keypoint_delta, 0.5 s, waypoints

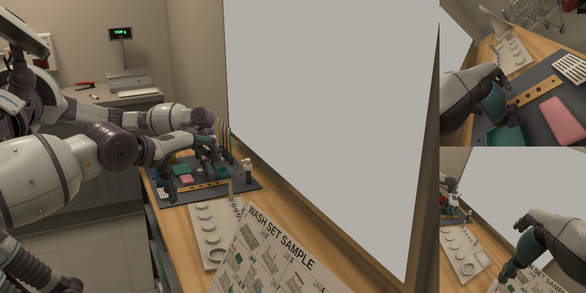R -88 413 887, 34 88 32, 65 -47 60, 119, tips 21 -14 152, 30 130 154, 6 130 155. L -82 716 1503, 0 100 0, -29 0 96, 24, tips 24 -28 134, 25 -89 135, 8 -55 93. Base. Camera 762, -2 36 93, 100 5 0

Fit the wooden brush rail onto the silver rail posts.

R500500500t500500500i500500500m500500500 L478521491500499507504500499t500500500i500500500m500500500
